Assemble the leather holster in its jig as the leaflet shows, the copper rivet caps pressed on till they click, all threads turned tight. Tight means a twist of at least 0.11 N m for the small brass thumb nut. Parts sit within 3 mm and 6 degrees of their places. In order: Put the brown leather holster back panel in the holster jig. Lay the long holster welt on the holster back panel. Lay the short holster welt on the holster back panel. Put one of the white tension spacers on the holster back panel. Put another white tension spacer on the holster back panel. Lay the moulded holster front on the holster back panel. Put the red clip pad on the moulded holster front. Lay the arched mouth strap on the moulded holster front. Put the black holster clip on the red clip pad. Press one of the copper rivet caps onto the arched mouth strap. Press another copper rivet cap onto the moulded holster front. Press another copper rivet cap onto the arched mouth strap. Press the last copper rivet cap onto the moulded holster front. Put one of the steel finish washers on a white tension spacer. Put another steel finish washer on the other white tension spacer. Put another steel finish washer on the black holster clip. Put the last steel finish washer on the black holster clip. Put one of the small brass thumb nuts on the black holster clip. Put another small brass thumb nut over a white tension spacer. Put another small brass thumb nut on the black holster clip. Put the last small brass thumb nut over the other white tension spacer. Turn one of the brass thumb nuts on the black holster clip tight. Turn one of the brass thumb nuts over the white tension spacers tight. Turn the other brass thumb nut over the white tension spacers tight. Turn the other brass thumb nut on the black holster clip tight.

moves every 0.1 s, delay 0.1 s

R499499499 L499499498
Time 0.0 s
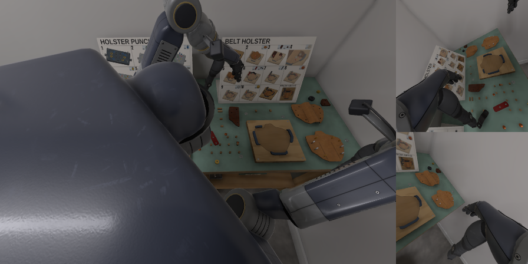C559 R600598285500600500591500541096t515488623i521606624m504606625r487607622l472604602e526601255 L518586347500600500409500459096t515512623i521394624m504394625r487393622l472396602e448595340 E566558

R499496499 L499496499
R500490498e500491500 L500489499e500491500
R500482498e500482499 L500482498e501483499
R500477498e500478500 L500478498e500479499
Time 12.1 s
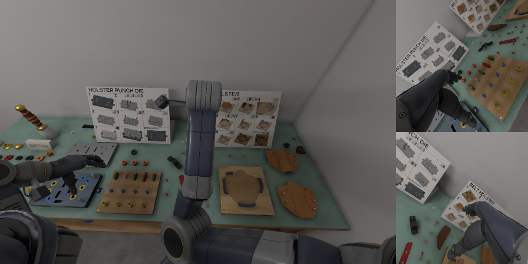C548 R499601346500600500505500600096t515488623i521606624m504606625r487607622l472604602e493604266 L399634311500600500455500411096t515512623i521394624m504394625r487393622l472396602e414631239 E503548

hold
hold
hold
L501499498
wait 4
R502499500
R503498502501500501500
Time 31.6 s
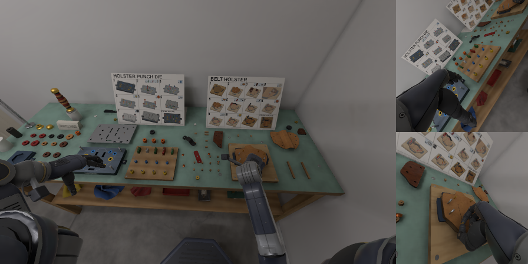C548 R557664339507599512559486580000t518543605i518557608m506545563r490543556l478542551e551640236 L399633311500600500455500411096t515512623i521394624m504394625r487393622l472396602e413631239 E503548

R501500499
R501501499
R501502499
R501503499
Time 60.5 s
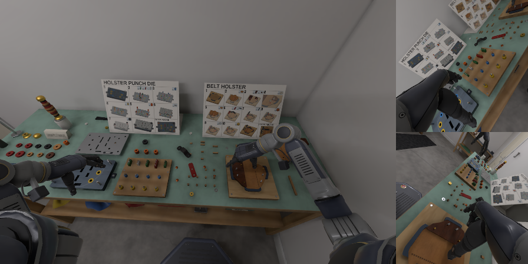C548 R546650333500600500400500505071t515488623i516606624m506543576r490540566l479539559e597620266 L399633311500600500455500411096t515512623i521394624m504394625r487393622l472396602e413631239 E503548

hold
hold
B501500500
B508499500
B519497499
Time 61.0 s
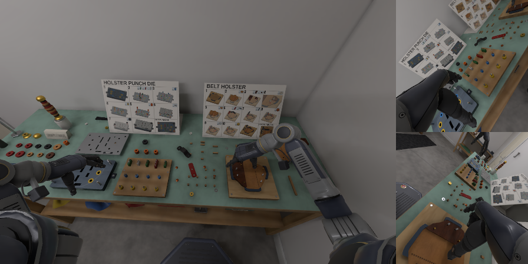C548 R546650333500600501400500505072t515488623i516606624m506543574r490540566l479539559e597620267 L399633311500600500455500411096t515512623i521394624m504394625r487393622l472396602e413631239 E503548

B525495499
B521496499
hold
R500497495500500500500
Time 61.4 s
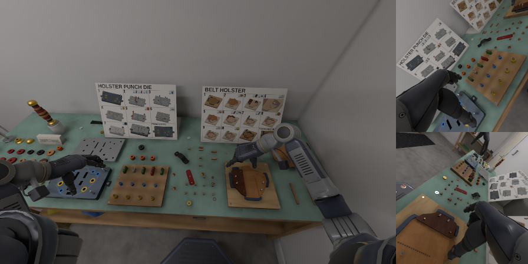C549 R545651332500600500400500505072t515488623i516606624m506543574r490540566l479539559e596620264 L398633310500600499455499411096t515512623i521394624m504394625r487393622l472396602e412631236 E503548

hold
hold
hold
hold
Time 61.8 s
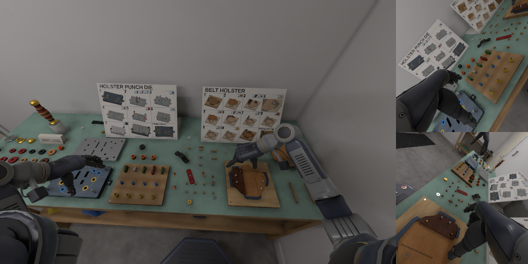C548 R546649334500600500400500505072t515488623i516606624m506543574r490540566l479539559e598620268 L399633311500600501455501411096t515512623i521394624m504394625r487393622l472396602e413631241 E503548

hold
hold
hold
hold
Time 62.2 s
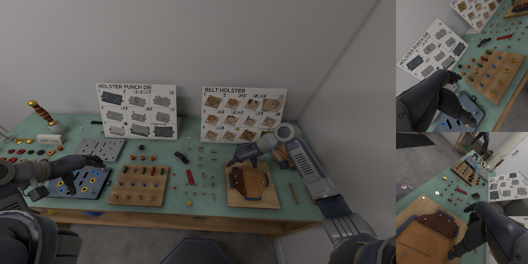C548 R546650333500600500400500505072t515488623i516606624m506543574r490540566l479539559e597620266 L399633311500600500455500411096t515512623i521394624m504394625r487393622l472396602e413631239 E503548

hold
hold
hold
R514500504502506500500t500507502i499494502
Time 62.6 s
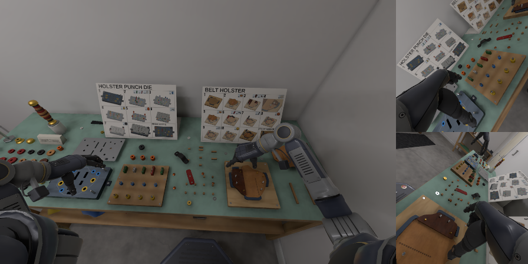C548 R546650333500600500400500505072t515488623i516606624m506543574r490540566l479539559e597620267 L399633311500600500455500411096t515512623i521394624m504394625r487393622l472396602e413631239 E503548

R529500509505513499500t500516501i499484500
R540500513507518499500i500484499
R546501516508521498500t500510497i500489495
R550502518508522497500t500508492i500495493e503503482
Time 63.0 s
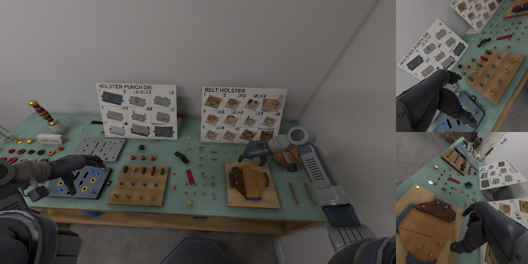C548 R560650339502600508404500527048t515503624i515589624m506543574r490540566l479539559e598621261 L399633311500600500455500411096t515512623i521394624m504394625r487393622l472396602e413631239 E503548

R550502518507521497500t500504493i500496492e504500486
R550501518507521496500t500502495i500496493
R549501518507522495500t500503495i500499498
R548501518507522495500t500508497i500495500m500500499r500500499
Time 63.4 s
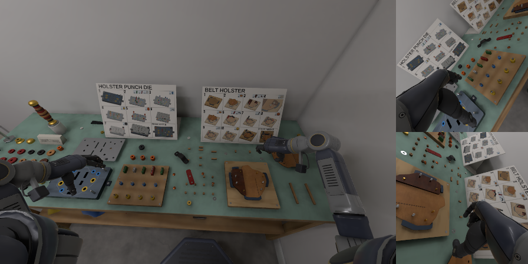C548 R582651348511598516418500557039t515509617i515582614m506543574r490540566l479539559e599622255 L399633311500600500455500411096t515512623i521394624m504394625r487393622l472396602e413631239 E503548

R549501518506522494500t500502496i500499498m500500501r500500501
R549502519506522494500t500503500i500496499m500500499r499500500
R548502520505522493500t500507500i501492498m500500497r500500497l500501498e505496505
R548501520504522493500t500499498i500502499m500500501r500500501l500500501e507493509
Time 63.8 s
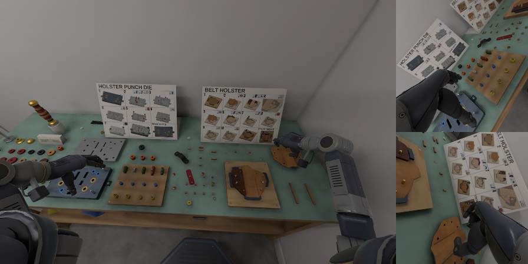C548 R605652356525595518442500581032t515514613i515579614m506543574r490540566l479539559e599622254 L399633311500600500455500411096t515512623i521394624m504394625r487393622l472396602e413631239 E503548

R548500520504522493500t500496498m500500502r500500501l500500501e506492513
R548501520503521494500m500500502e505489517
R549501520502521495500e506486522
R548501521501522497500
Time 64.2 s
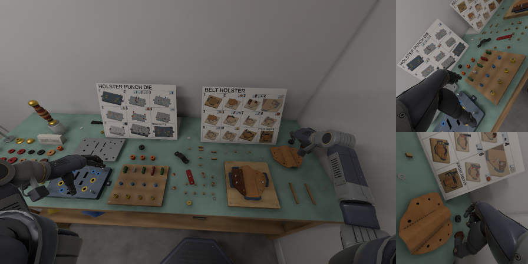C548 R627653365538592511471500596035t515512612i515582612m506543574r490540566l479539560e602618260 L399633311500600500455500411096t515512623i521394624m504394625r487393622l472396602e413631239 E503548

R546500520501522498500
R538499517501518499500
R527499512501513499500
R514499506501507499500
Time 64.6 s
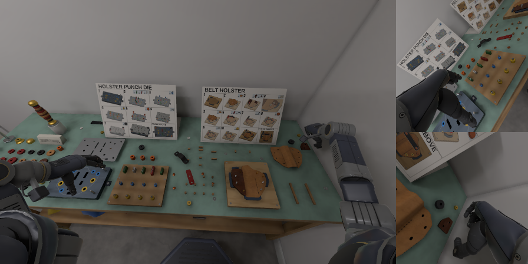C548 R646653373541591499501500600036t515512612i515582612m506543574r490540566l479539560e604610272 L399633311500600500455500411096t515512623i521394624m504394625r487393622l472396602e413631239 E503548

hold
hold
hold
hold
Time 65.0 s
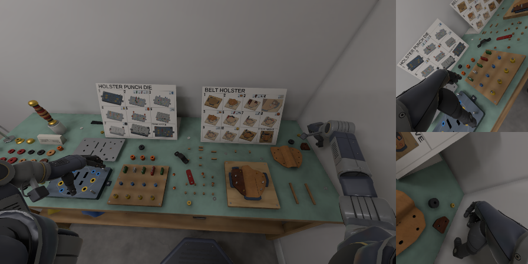C548 R648653374542591498505499600036t515512612i515582612m506543574r490540566l479539560e604608275 L399633311500600500455500411096t515512623i521394624m504394625r487393622l472396602e413631239 E503548

hold
hold
R499499500
R499499500500501500500
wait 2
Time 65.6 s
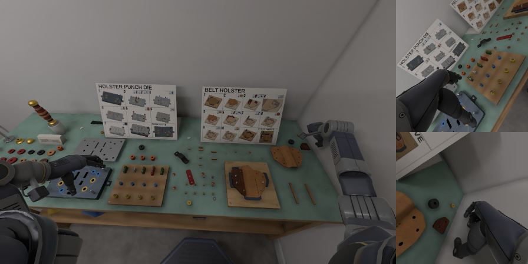C548 R648653374542591498506500600036t515512612i515582612m506543574r490540566l479539560e604608275 L399633311500600500455500411096t515512623i521394624m504394625r487393622l472396602e413631239 E503548

R501510500
R502522501
R501529502
R501530502
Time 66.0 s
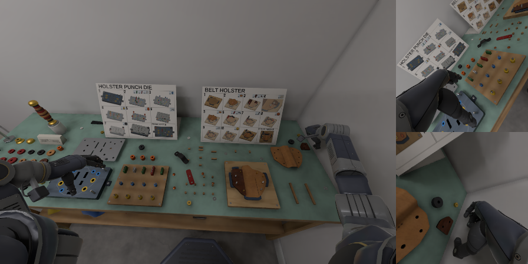C548 R649660375542591498506500600036t515512612i515582612m506543574r490540566l479539560e602609276 L399633311500600500455500411096t515512623i521394624m504394625r487393622l472396602e413631239 E503548

R500526500
R500519498
R500513498
R500508499
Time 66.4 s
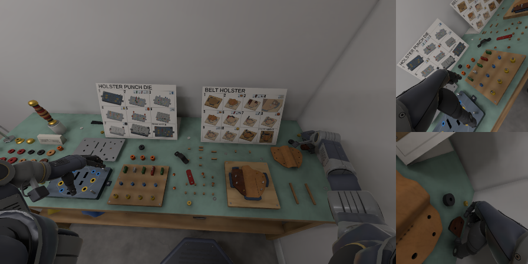C548 R649670375542591498506500600036t515512612i515582612m506543574r490540566l479539560e600610279 L399633311500600500455500411096t515512623i521394624m504394625r487393622l472396602e413631239 E503548

R500505498
Rt502506495i501495495
hold
R500504499i501495497
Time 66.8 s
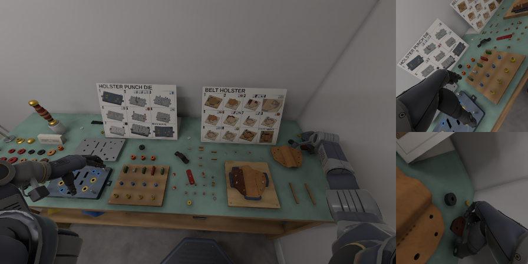C548 R649671375542591498506500600031t515515608i516579609m506543574r490540566l479539560e599610280 L399633311500600500455500411096t515512623i521394624m504394625r487393622l472396602e413631239 E503548

Rt501505499i500496499
Rt500501500i500499500
Rt500503500i500497500m500500499r500500499l500500499
Rt500503499i500496499m500500497r500500497l500500498
Rl500500497
Rt501504499i501496499m500500497r500500497
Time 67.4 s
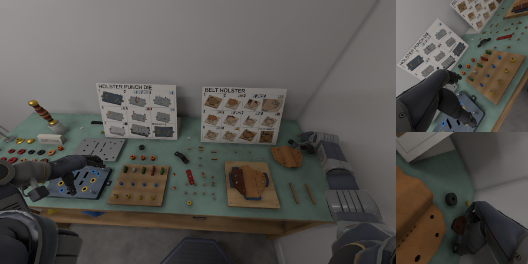C548 R649672376542591498506499600026t516519606i516576607m506543573r490540565l479539559e599610280 L399633311500600500455500411096t515512623i521394624m504394625r487393622l472396602e413631239 E503548

Rm500500497r500500497l501501498
Rm500500497r500501498l501501498
Ri500495499m500500497r500501498l500501498
R500499498
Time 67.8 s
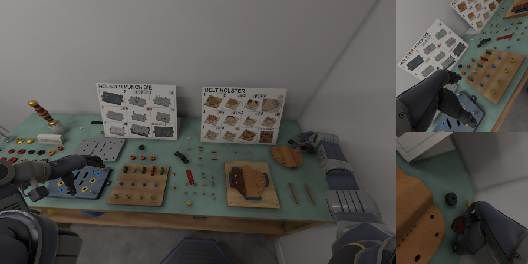C548 R649672375542591498505499600026t516519606i516576607m506543569r490541561l479540555e599610280 L399633311500600500455500411096t515512623i521394624m504394625r487393622l472396602e413631239 E503548

R500496498t501505499i501494499m500500497r500501498l500501498
R500493499
R500491499t500506499i501493498m500501497r500501497l500501498
R500489499
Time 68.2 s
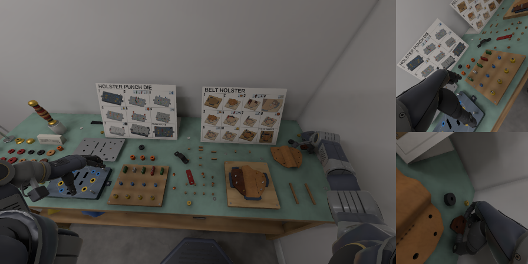C548 R649670375542591498505500600026t517519606i516576608m506544566r490542559l479541553e599610279 L399633311500600500455500411096t515512623i521394624m504394625r487393622l472396602e413631239 E503548

R499486499
R499480499m500501499r500501498l500500499
R500472499e509493497
R500470499
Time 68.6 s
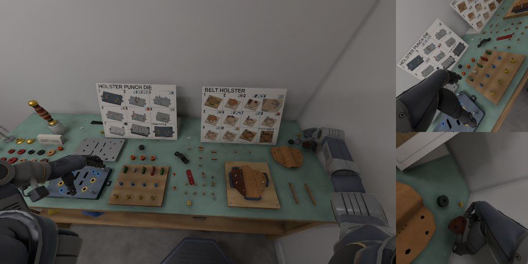C548 R649663375542591498506499600027t517519607i516576607m506545564r490543556l478542552e601610278 L399633311500600500455500411096t515512623i521394624m504394625r487393622l472396602e413631239 E503548

R500474499
R500482499
R500492499
hold
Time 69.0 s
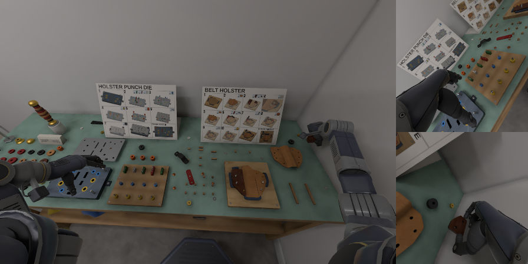C548 R649653375542591498506499600027t517519607i516576607m506545563r490543556l478542551e604607276 L399633311500600500455500411096t515512623i521394624m504394625r487393622l472396602e413631239 E503548

hold
R499499499
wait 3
R500497499 L500498499
R500492499e501491502 L500492499e499493501
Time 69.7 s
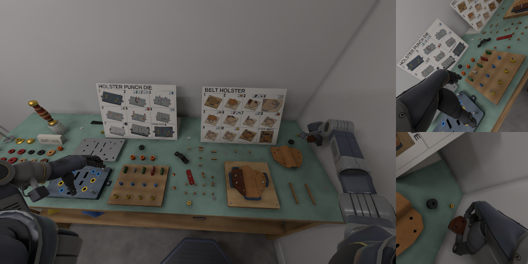C548 R649653375542591498506500600027t517519607i516576607m506545563r490543556l478542551e604607276 L399633311500600500455500411096t515512623i521394624m504394625r487393622l472396602e413631239 E503548

R500484499e500483502 L500485499e500484500
R500477499e500478502 L499479499e499479500
R499473499e501477501 L499474499e496477502
R499474499e501478501 L500475499e496478502
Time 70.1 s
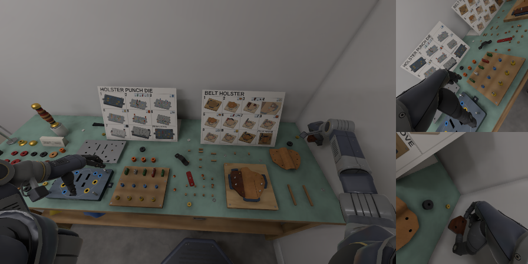C548 R649653375542591498506500600027t517519607i516576607m506545563r490543556l478542551e604607276 L398633311500600500455500411096t515512623i521394624m504394625r487393622l472396602e412631239 E503548

R499479499e500479502 L500479499e499480500
R500480499e499479502 L500480499e500480500
R500478499e499479502 L500479499e499479500
R499479499e500479501 L500479499e499479500
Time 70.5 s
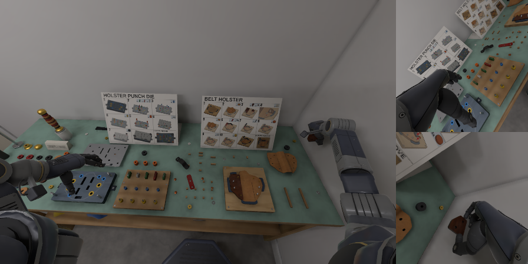C548 R649652375542591498506500600027t517519607i516576607m506545563r490543556l478542551e604606276 L399631311500600500455500411096t515512623i521394624m504394625r487393622l472396602e411630239 E503548

R499480499e500479501 L499480499e500480501
R500483499e499480502 L499485499e504482500
R500491499e498486502 L500492499e505488499
hold
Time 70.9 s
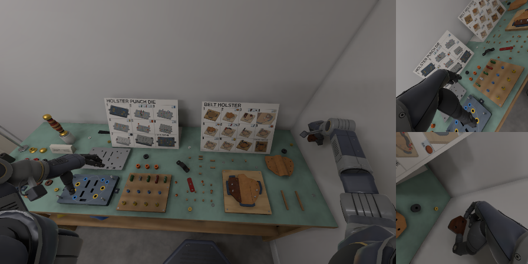C548 R649652375542591498506500600027t517519607i516576607m506545563r490543556l478542551e604607276 L398632311500600500455500411096t515512623i521394624m504394625r487393622l472396602e412631239 E503548

hold
hold
hold
R498498497500501499500
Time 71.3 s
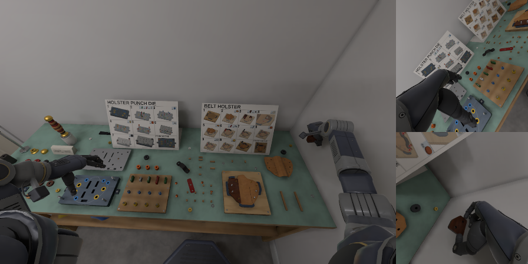C548 R649654375542591498506500600027t517519607i516576607m506545563r490543556l478542551e604607276 L399633311500600500455500411096t515512623i521394624m504394625r487393622l472396602e413631239 E503548

R488502492501505496500
R476508485502511493500
R465511480504517491500
R459512477504520492500t500505499i500496500m500500499
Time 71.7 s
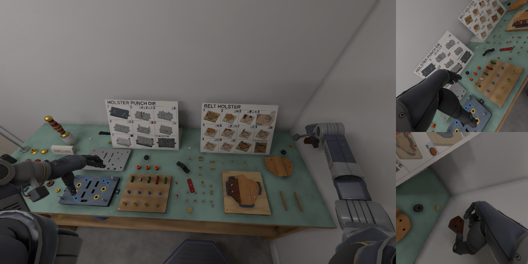C548 R644655372547588496514498599021t517522606i517572606m506545563r490543556l478542551e601613272 L398633311500600500455500411096t515512623i521394624m504394625r487393622l472396602e412631239 E503548

R457512475503522496500
R459511476503522501500t500500501i500497502m500498511r500497510l501497508
R475507485501514502500t501500501i500497502
R493503494t501501501i500496501
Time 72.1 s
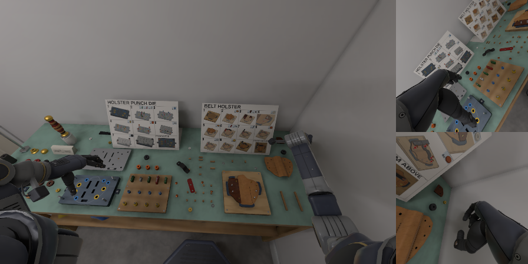C548 R626660361549586486544490589014t517527605i517567606m506544565r490542558l478540553e590625267 L399633311500600500455500411096t515512623i521394624m504394625r487393622l472396602e413631239 E503548

Rt501504500i501495500
R501500499500501500500t500504500i500495500
Rt500504500i501495500
Ri501495500
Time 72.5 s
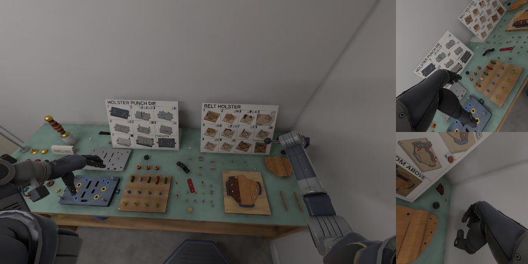C548 R624661360548586483548491587008t518529606i518562608m506543574r490540566l479539559e589625267 L399633311500600500455500411096t515512623i521394624m504394625r487393622l472396602e413631239 E503548

Rt500503500i501495500
Rt500503500i500495500
Rt500503500i500495500
Rt500503500i500495500
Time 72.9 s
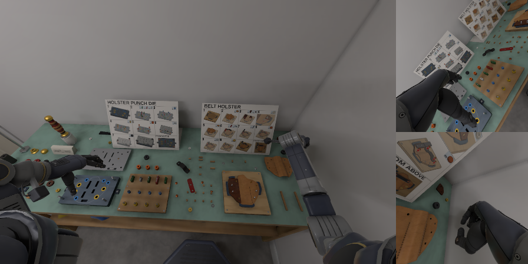C548 R624661360548586483548491587001t517533606i519556608m506543574r490540566l479539559e589625267 L399633311500600500455500411096t515512623i521394624m504394625r487393622l472396602e413631239 E503548

Rt500503500
R500499498501500501500t500499500i499505500
R500501490503497510500t500491500i498516499
R500503480506494521500t499482501i498519499
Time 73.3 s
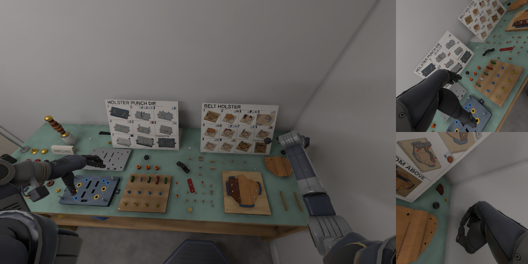C548 R624661360547587483548491587000t517536607i519553608m506543574r490540566l479539559e589625267 L399633311500600500455500411096t515512623i521394624m504394625r487393622l472396602e413631239 E503548

R501504473509493527500t497481505i497523505
R502504472509493529500
R502504474509493528500t498492503
R501504477509493526500
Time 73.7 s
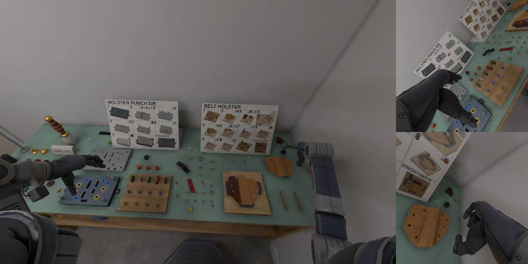C548 R623664350513599496542498591030t515516611i516579612m506543574r490540566l479539559e587630255 L399633311500600500455500411096t515512623i521394624m504394625r487393622l472396602e413631239 E503548

R500502485506495517500
R500500494502498507500t501499500
hold
hold
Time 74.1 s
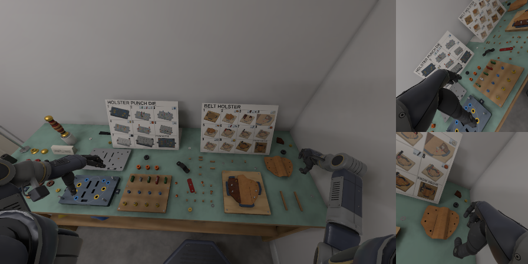C548 R622665345487599505535500594035t515512611i515581613m506543574r490540566l479539559e586631250 L399633311500600500455500411096t515512623i521394624m504394625r487393622l472396602e413631239 E503548

hold
B505499500
B515498500
B527497501
